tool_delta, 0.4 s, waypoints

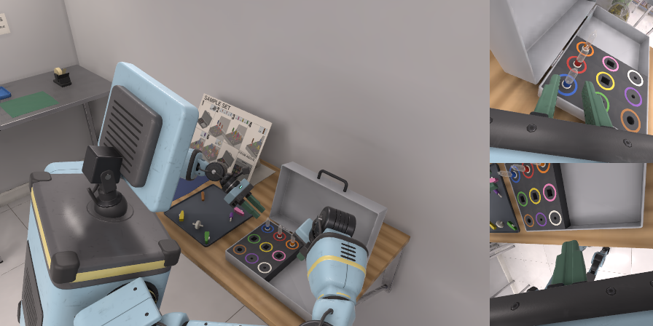R 159 806 748, -25 89 38, 69 44 -58, 0. L 52 921 1059, 72 53 -45, -46 -12 -88, 31. Base. Camera 1022, 0 56 83, 100 0 0

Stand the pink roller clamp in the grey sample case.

R500500500500500500501 L493489476511474438500 B500500500
